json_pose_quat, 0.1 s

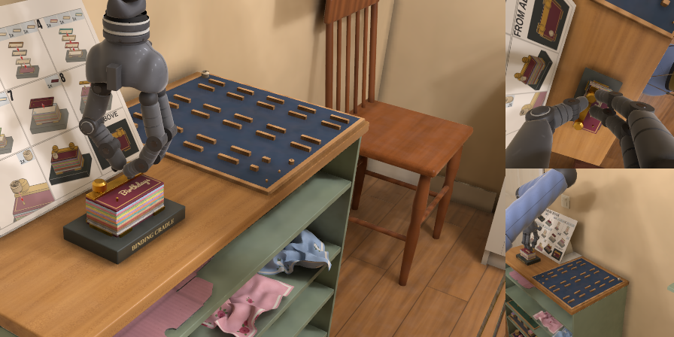R 696 122 897, 0 1 -100, -99 -12 0, 5, tips 0 -14 175, 15 18 178, -15 10 176. Camera 264 880 1346, 27 -84 -46, -94 -34 7
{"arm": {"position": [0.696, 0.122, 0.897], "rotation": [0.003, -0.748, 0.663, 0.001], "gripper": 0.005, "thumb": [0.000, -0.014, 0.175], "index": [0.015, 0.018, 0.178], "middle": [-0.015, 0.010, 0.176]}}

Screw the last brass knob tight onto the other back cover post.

{"arm": {"position": [0.699, 0.121, 0.895], "rotation": [0.001, -0.582, 0.813, 0.001], "gripper": 0.000, "thumb": [0.000, -0.010, 0.173], "index": [0.015, 0.012, 0.176], "middle": [-0.015, 0.011, 0.176]}}
